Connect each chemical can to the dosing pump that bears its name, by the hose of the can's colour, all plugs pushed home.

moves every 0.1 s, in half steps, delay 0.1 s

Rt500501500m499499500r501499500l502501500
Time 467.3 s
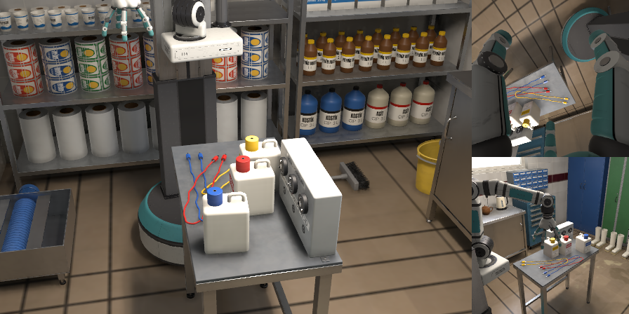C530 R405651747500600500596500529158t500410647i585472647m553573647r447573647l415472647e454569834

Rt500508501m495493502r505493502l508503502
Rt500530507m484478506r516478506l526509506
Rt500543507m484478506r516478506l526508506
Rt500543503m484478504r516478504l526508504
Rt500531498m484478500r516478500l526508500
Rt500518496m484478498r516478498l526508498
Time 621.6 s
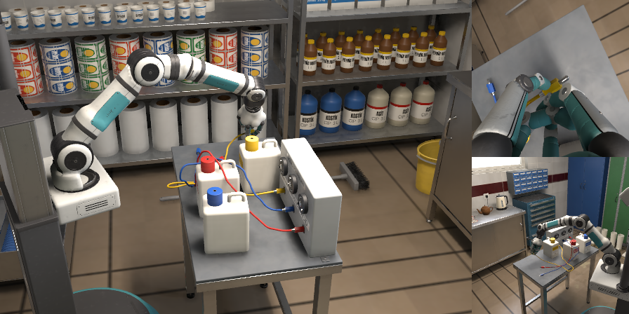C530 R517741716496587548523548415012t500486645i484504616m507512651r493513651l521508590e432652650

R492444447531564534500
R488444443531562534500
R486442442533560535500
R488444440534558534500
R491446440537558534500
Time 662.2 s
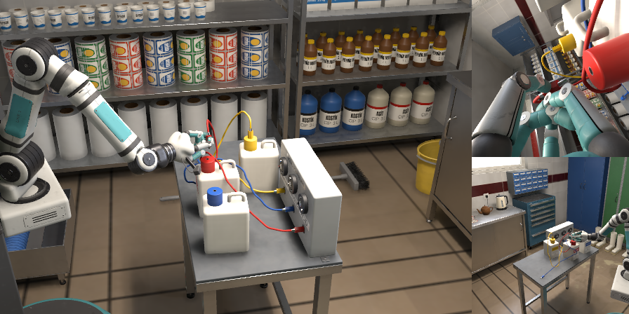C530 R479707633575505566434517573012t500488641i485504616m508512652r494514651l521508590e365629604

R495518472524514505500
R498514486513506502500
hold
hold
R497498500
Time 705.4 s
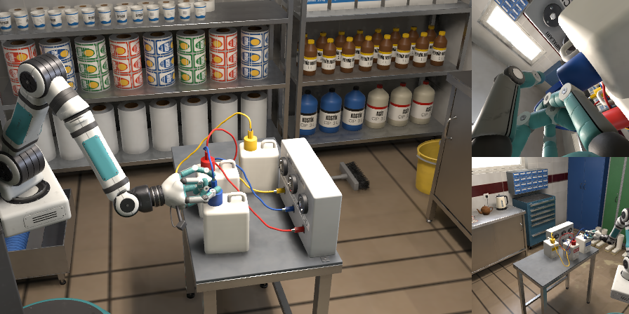C530 R484714580594500535465493593034t500474647i485504616m515519649r484519646l521508590e371634589

R499488499481466518500m501504497
R499490499481466518500m504507498
R500494500484470518500m502503499
R501496499487476515500m501501501
R500498500491484508500
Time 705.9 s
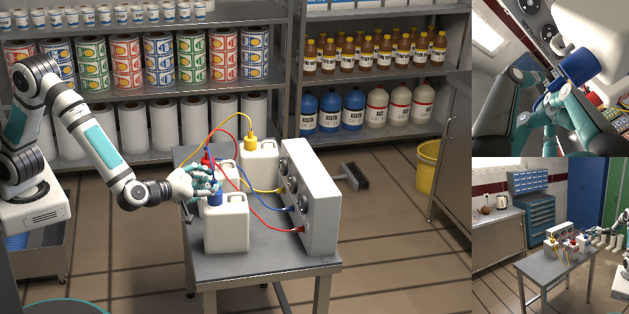C530 R484713580580520557442499581037t500474647i485504616m516523645r484521646l521508590e370634587

R499498501496492504500
R499498501497496503500
hold
hold
hold
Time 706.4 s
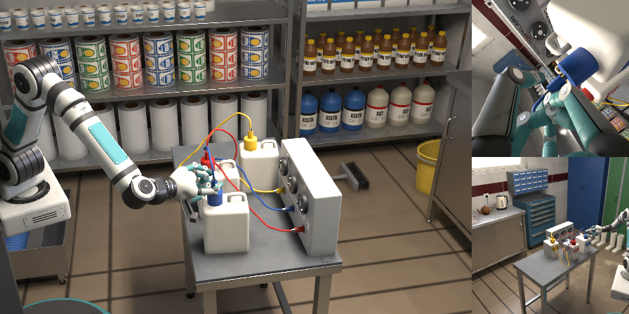C530 R484713580574527562435500576037t500474647i485504616m516522647r484521647l521508590e371634586

R498498504500492500500
R500496506500486500500
R500498503500490500500
hold
hold
hold
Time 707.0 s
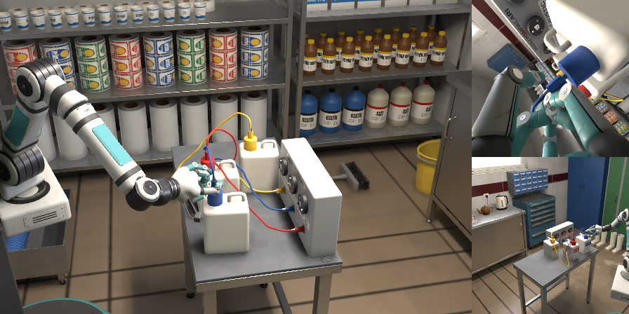C530 R484713581569527567430500572037t500474647i485504616m516522647r484521647l521508590e373635585

hold
Rt500510500m494491500r506492500
Rt500514500r509487496
Rm494491500r510487495
Rm493490499r511485493
Rt500506499m492489497r510486492
R499498501t500509497m492489496r510486491
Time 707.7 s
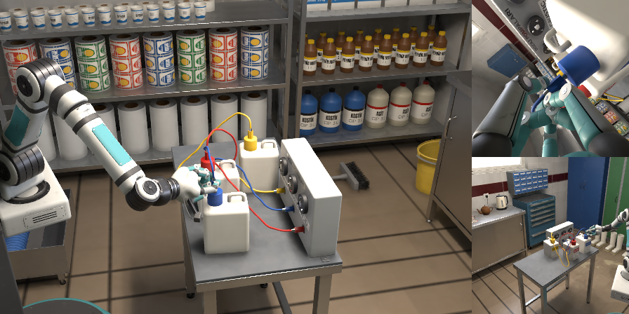C530 R484713581569527567430500572013t500485648i485504616m509513647r493510644l521508590e373635585

Rt500515493m491488495r509487491
Rt500521487m490487493
Rt500520488
Rm491487492
Rt500520488
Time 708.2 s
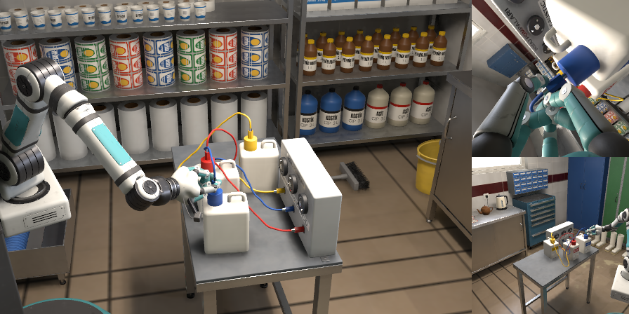C530 R484713581569527567430500572009t500484649i485504616m507510649r495507644l521508590e373635585

hold
R499498499501500499500
R499502499506500497500
R496504498510500496500
R496510498
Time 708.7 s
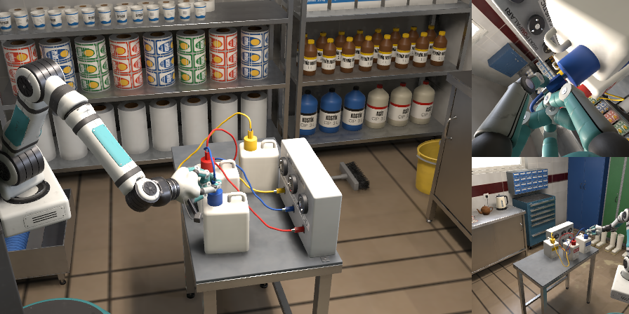C530 R484713581569524568430499572009t500484649i485504616m506510649r494507644l521508590e374636584

R497516500
R497520503501504501500
R496524504500508503500
R496524507500514503500
R497522508500518503500t500507495
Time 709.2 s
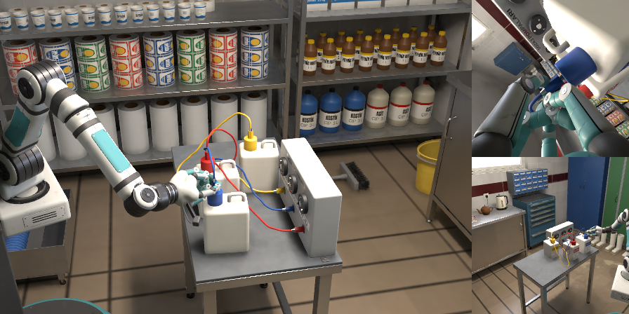C530 R483715580572521566433499574009t500483649i485504616m503510648r491507645l521508590e374636584

R498522507500518503500t500505495
R500520506500518503500
R501518501500518506500t500511493
R500514497500514506500t500518490
R499512496500504503500t500524486
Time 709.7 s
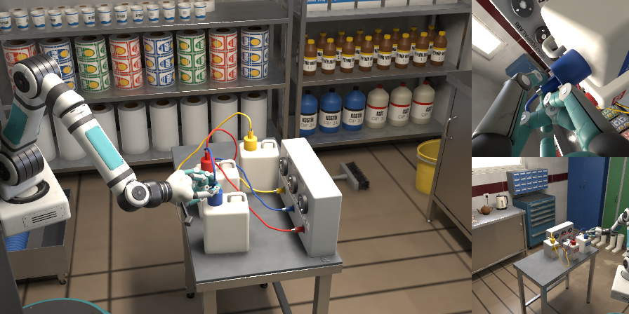C530 R483716581581521554445498583011t500480649i485504616m501507646r488503644l521508590e371633587

R499512496500492503500
R499510496500486503500t500514493
R499510499500484503500t500522486
R500510500500488503500t500525485
Rt500528484r515490490
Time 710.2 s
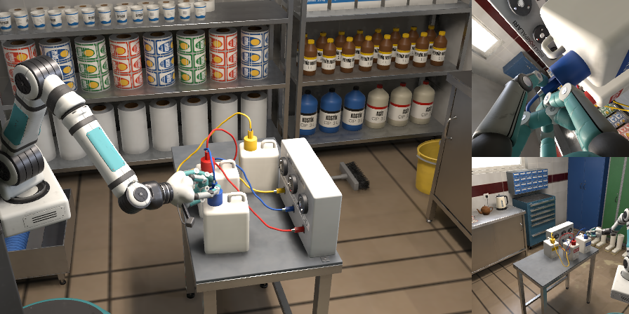C530 R483716581577521560439498579011t500482648i485504616m501508647r488505645l521508590e373635585

Rt500530482r515489490
Rt500531481r515488489
hold
R497504506
R497498506
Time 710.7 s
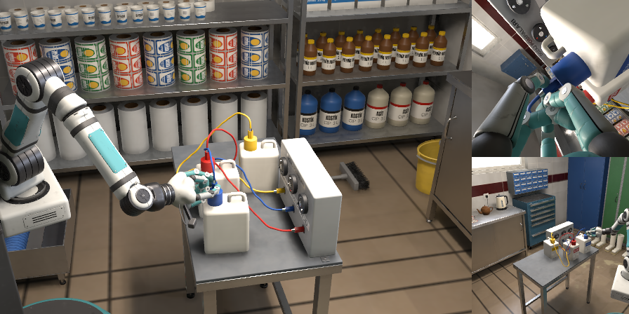C530 R484716580576521561438498579011t500485649i485504616m501511648r488508646l521508590e373635585

R497494506
R497492506
R497492506
hold
hold
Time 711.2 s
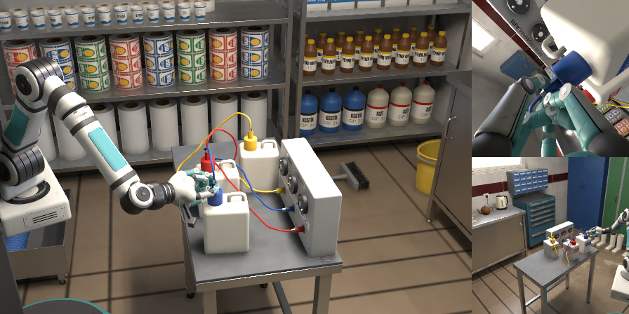C530 R484716580576522561438497579011t500486649i485504616m502511649r490509646l521508590e372635585

Rt500484499m507509501r494509500
Rt500480501m510507501r495510500
Rt500479501m511506501r496511500
Rt500484499m509507500r494512501
Rt500501497m506507499r497506501
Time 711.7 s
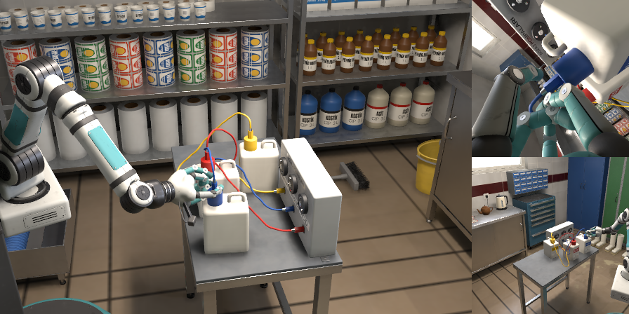C530 R483715581576522561438497578038t500465649i485504616m513518649r486519645l521508590e372635586

Rt500508497m503504498r498502501
Rt500511498m501502498r500499501
Rr501499501
Rt500502500m500500499
Rt500500501
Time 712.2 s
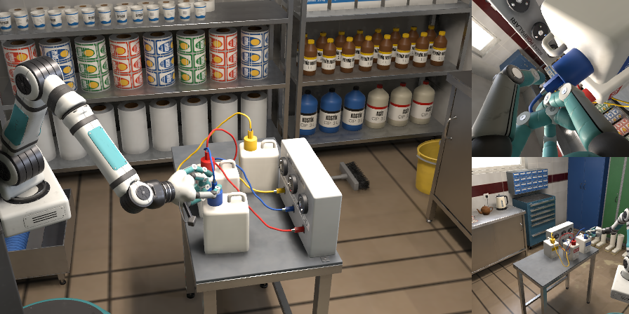C530 R483715581576522561438497578037t500474646i485504616m515522647r484522647l521508590e372635586

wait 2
R479492484
R456486467
R432478448
R418472442
R414466458
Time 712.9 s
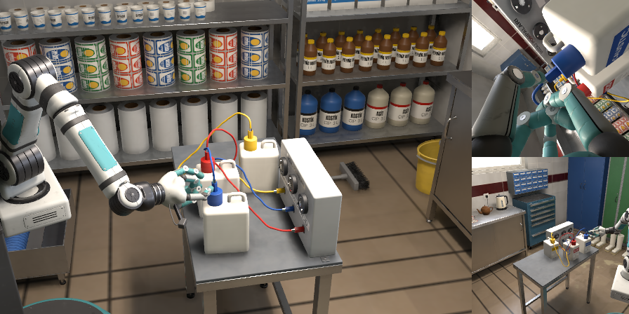C530 R473712572576522561438497579037t500474647i485504616m515522647r484522647l521508590e365632584

R416460483
R432460506
R451468518
R474482516
hold
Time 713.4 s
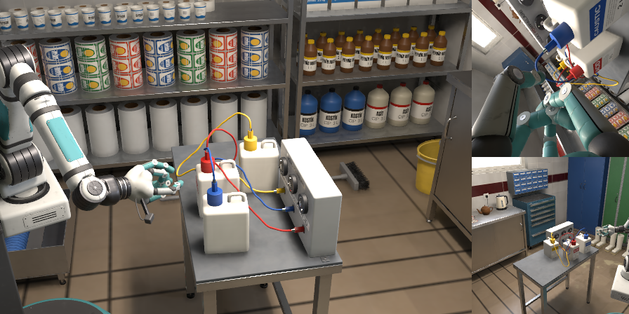C530 R455703570576522561438498579037t500474647i485504616m515522647r484522647l521508590e353627592

hold
hold
hold
hold
hold
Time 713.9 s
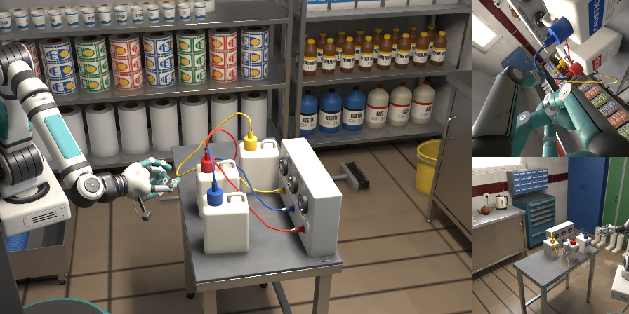C530 R455703571576522561438497578037t500474647i485504616m515522647r484522647l521508590e353627592

hold
hold
hold
hold
hold
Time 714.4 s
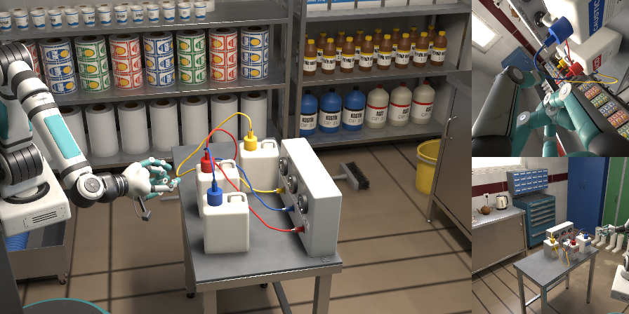C530 R455703571576522561438497578037t500474647i485504616m515522647r484522647l521508590e353627592

done
